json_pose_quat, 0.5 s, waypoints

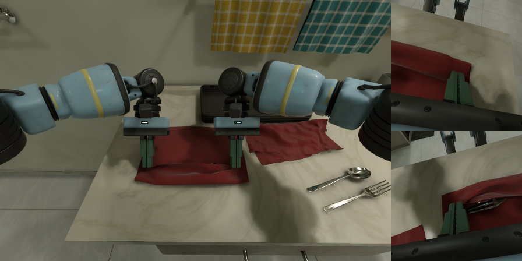R 483 -105 829, -69 0 -73, 0 100 -1, 2. L 486 130 824, -69 0 -73, 0 100 0, 2. Base. Head 0 45. Camera 228 0 1203, 71 0 -71, 0 -100 0
{"right": {"position": [0.483, -0.105, 0.829], "rotation": [0.369, -0.002, -0.929, 0.003], "gripper": 0.002}, "left": {"position": [0.486, 0.130, 0.824], "rotation": [0.369, -0.002, -0.929, -0.001], "gripper": 0.002}, "base": [0.000, 0.000, 0.000], "head": [0.001, 0.784]}

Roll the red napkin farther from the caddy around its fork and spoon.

{"right": {"position": [0.487, -0.105, 0.826], "rotation": [0.385, -0.002, -0.923, 0.003], "gripper": 0.003}, "left": {"position": [0.493, 0.129, 0.822], "rotation": [0.385, -0.003, -0.923, 0.000], "gripper": 0.001}}
